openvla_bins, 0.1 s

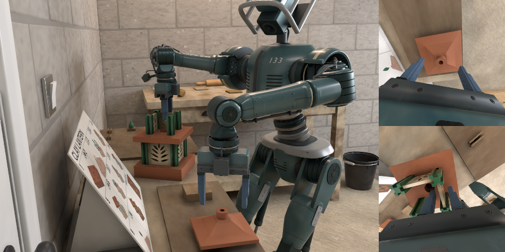R -78 -36 1327, 3 97 24, 29 -24 93, 30. L 78 170 856, 2 97 24, 98 4 -22, 84. Base. Camera 479, -3 -97 -24

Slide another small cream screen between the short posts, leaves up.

128 123 126 128 128 128 70 128 128 128 128 128 128 196 128 128 128
